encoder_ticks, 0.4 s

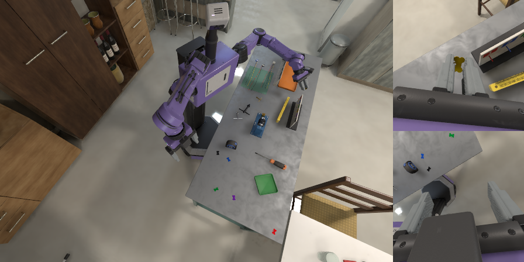R joints 159 -13 -65 81 79 -122 -19, 411 -458 459, 20 8 -98, 9 -99 -7, 94. L joints 112 112 67 117 53 58 -21, 476 537 130, 70 10 -71, -17 -94 -30, 18. Torso joints 747. Base. Camera 639 -585 1119, -35 28 -89, 64 77 -1
3853,1902,1313,2964,2950,664,1837,94,3326,3325,2815,3383,2649,2704,1811,18,747,0,0,2048

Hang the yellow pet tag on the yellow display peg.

3853,1902,1313,2964,2950,665,1837,94,3294,3326,2792,3538,2378,2700,1892,17,747,0,0,2048
